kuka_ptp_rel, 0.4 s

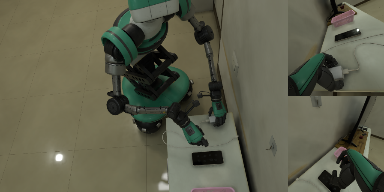R joints 39 35 -20 108 19 -65 66, 657 -212 249, 27 38 -89, 88 -47 6, 12, tips 18 28 107, 17 66 107, 6 43 74, -10 40 66, -21 39 60. L joints 48 20 -55 76 31 -39 23, 561 -7 21, -11 -20 -97, -90 43 1, 58, tips 15 -10 124, 21 -83 126, 4 -83 125, -12 -86 122, -27 -85 109. Torso joints 68. Camera 946 -612 1410, -50 27 -82, 69 70 -19

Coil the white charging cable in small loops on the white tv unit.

R: PTP_REL {A1 1.28, A2 -2.26, A3 -2.78, A4 -2.70, A5 -2.32, A6 1.33, A7 -0.72}
R: GRIP(11.9)
L: PTP_REL {A1 -0.04, A2 1.46, A3 0.81, A4 4.42, A5 -0.32, A6 -3.21, A7 1.29}
